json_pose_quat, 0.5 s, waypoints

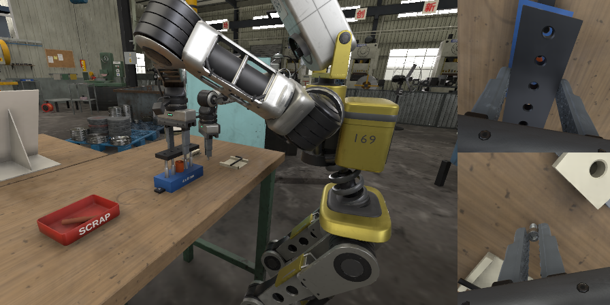R 438 -52 881, 0 0 -100, 73 -68 0, 12. L 425 152 959, 0 0 -100, 99 -12 0, 50. Base. Camera 4 704 1181, 39 -86 -32, -91 -42 2
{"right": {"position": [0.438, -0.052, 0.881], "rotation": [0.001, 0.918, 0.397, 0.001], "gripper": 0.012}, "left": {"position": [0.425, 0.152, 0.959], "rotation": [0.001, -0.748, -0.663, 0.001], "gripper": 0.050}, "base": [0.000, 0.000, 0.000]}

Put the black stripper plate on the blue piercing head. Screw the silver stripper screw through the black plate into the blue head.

{"right": {"position": [0.437, -0.052, 0.881], "gripper": 0.000}, "left": {"position": [0.425, 0.151, 0.949], "rotation": [0.000, -0.748, -0.663, 0.000], "gripper": 0.040}}
